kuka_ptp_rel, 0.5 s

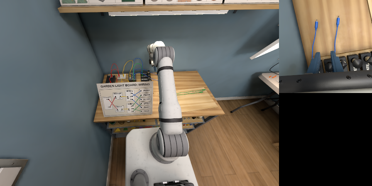R joints 1 59 59 -17 64 -76, 763 -76 142, -1 -26 -97, -99 13 -2, 25. Torso joints 520. Base. Camera -2 145 772, 59 -4 -80, -7 -100 0

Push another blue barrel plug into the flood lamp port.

PTP_REL {A1 -2.41, A2 12.34, A3 -6.69, A4 -28.18, A5 2.48, A6 10.39}
